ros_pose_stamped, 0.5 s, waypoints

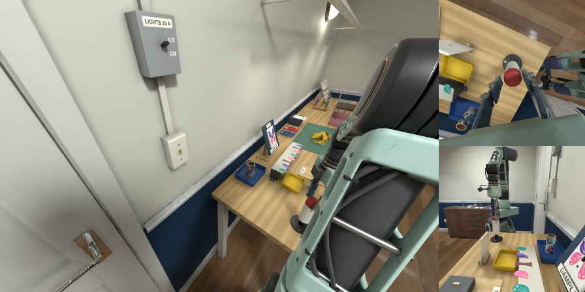R 315 -317 180, 0 0 -100, -97 23 0, 54. Base. Camera 7 119 686, 82 -15 -56, -18 -98 0
pose: {position: {x: 0.3149, y: -0.3166, z: 0.1797}, orientation: {x: 0.621, y: -0.784, z: 0.001, w: 0.000}}
gripper: {position: 0.0539}
base: {forward: 0.0000, left: 0.0000, turn_left: 0.000}

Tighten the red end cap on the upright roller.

pose: {position: {x: 0.3154, y: -0.3162, z: 0.1800}, orientation: {x: 0.953, y: -0.302, z: 0.004, w: -0.003}}
base: {forward: -0.0001, left: -0.0001, turn_left: 0.000}
